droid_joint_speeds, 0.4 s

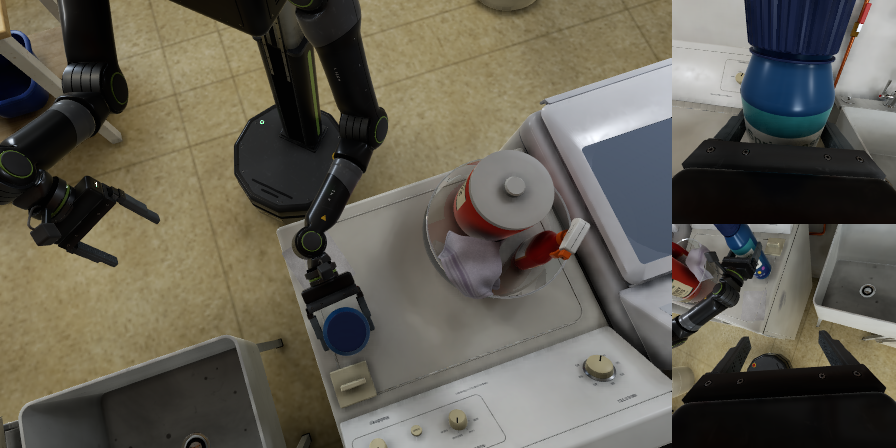R joints 60 -16 72 30 -109 156, 590 123 327, 1 56 -83, 91 -35 -23, 99. L joints 7 23 85 -52 -50 79, 570 538 132, 64 75 -18, 76 -65 0, 93. Torso joints 916. Camera 565 524 1049, -21 -12 -97, -44 90 -2

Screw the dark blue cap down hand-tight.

[0.00, 0.00, 0.01, 0.00, -0.01, 0.00, 0.10, 0.00, 0.00, 0.01, 0.00, 0.00, 0.00, 0.03, 0.000]
